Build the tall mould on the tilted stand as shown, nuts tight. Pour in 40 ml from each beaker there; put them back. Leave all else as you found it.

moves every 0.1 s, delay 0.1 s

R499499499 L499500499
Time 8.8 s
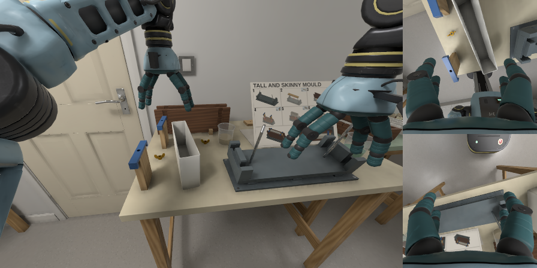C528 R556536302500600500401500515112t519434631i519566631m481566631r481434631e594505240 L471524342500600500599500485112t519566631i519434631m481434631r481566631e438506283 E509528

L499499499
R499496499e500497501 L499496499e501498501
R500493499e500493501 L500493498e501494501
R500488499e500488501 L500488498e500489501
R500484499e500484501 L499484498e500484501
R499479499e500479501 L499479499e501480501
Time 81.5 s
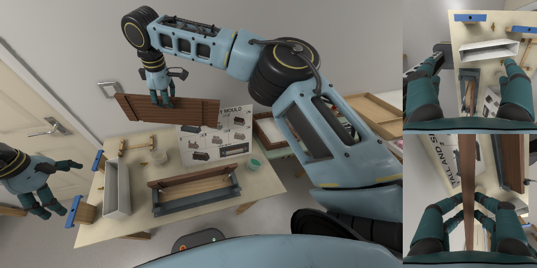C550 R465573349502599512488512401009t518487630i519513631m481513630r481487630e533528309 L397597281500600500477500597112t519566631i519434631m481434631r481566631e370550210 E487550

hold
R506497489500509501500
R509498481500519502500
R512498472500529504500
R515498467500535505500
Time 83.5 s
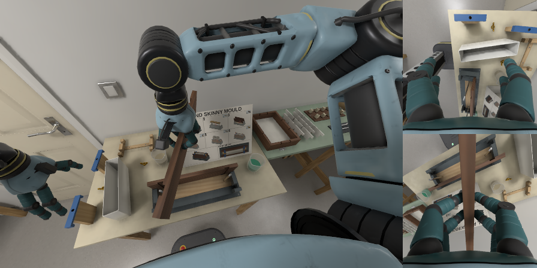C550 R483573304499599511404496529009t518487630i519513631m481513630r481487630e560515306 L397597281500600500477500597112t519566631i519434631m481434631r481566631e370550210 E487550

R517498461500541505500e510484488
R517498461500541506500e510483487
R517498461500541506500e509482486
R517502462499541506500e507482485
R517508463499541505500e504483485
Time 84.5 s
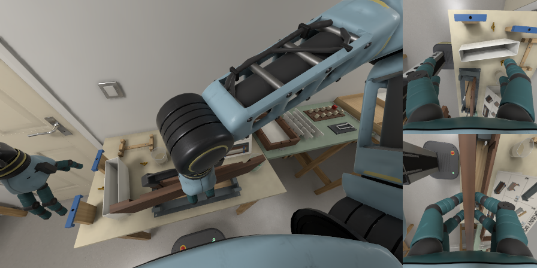C550 R493583279498599512472488595009t518487630i519513631m481513630r481487630e562505299 L397597282500600500477500597112t519566631i519434631m481434631r481566631e370550211 E487550

R502574506e463519516
R503570509e466522516
R505563512e472524515
R507552513e480522512
R507540512
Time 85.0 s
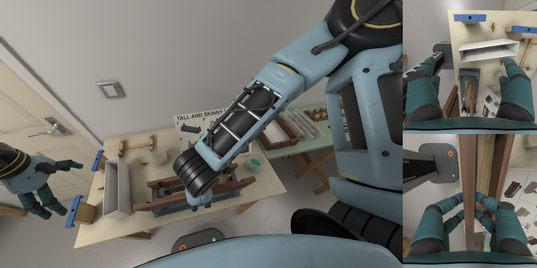C550 R494614282498599511479489597009t518487630i519513631m481513630r481487630e547514306 L397597281500600500477500597112t519566631i519434631m481434631r481566631e370550210 E487550

R506525508
hold
hold
hold
hold
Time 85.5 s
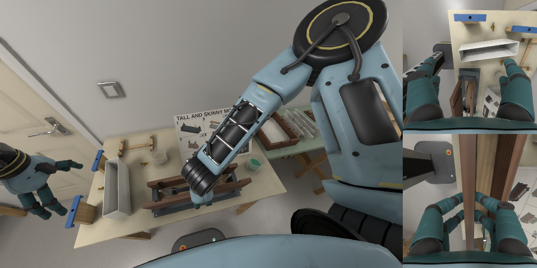C550 R495622285498599512479488597009t518487630i519513631m481513630r481487630e545517307 L397597281500600500477500597112t519566631i519434631m481434631r481566631e370550210 E487550

hold
hold
hold
R501498500
hold
R500498500
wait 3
R501499500501500502500
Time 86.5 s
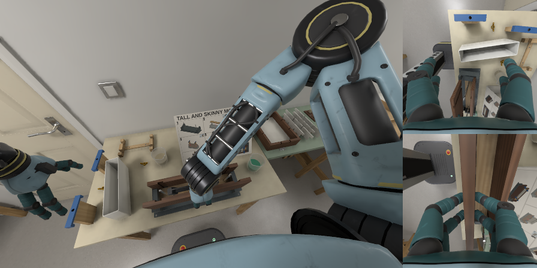C550 R495622285498599512478488597009t518487630i519513631m481513630r481487630e545517307 L397597281500600500477500597112t519566631i519434631m481434631r481566631e370550210 E487550

R501500500502500503500
R500501500502500504500
R500501500502500504500
R500502500
R500503500
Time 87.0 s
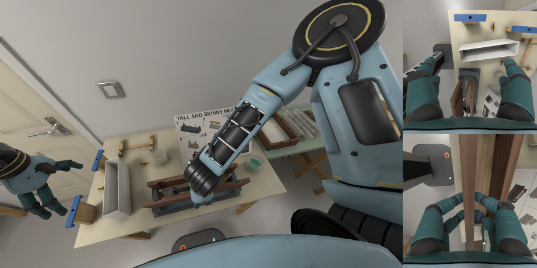C550 R494623286494599513479486597009t518487630i519513631m481513630r481487630e545517307 L397597281500600500477500597112t519566631i519434631m481434631r481566631e370550210 E487550

R501505500
R501506501
R501508501
R501509501
R501509500
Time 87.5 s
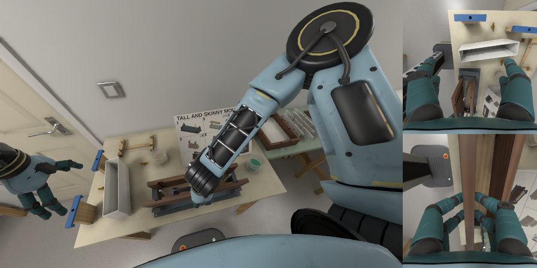C550 R494627287493599514479485597009t518487630i519513631m481513630r481487630e544519309 L397597281500600500477500597112t519566631i519434631m481434631r481566631e370550210 E487550

R501509500
R501509501
R501509501
R501507501
R502505500
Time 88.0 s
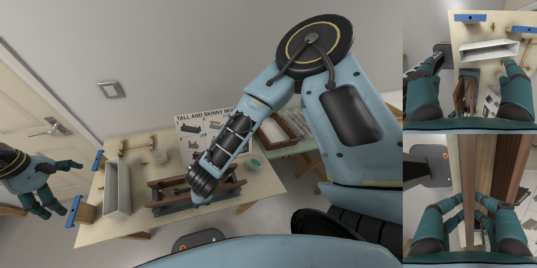C550 R494630287493599514479485597009t518487630i519513631m481513630r481487630e543522310 L397597281500600500477500597112t519566631i519434631m481434631r481566631e370550210 E487550

R504502500t500519491i500467480m500467477r500531482
R505500500
R505499500
R504499500
R502501500500500499500
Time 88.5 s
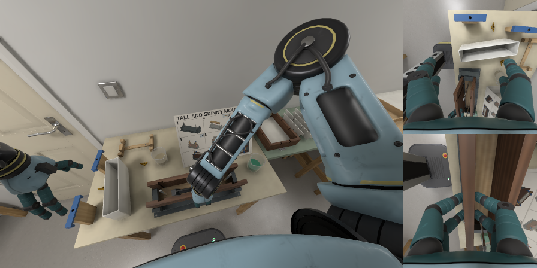C550 R495632288493599514479485597009t518487630i519513631m481513630r481487630e543523310 L397597281500600500477500597112t519566631i519434631m481434631r481566631e370550210 E487550

R500502500499500499500
R499503500499500498500e493501499
R498504501499500498500e492502499
R498504501499500498500e492503499
R499504500e493504499
